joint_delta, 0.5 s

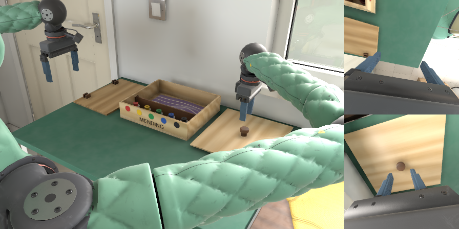R joints 100 46 -98 93 -84 89 -42, 842 -267 102, 0 0 -100, -100 0 0, 47. L joints 108 69 -88 129 107 -100 -28, 558 310 223, 0 0 -100, -100 0 0, 108. Torso joints 490. Base. Camera -141 -595 671, 73 47 -50, 54 -84 0

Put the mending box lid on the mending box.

R487502485505487473502500 B500500500
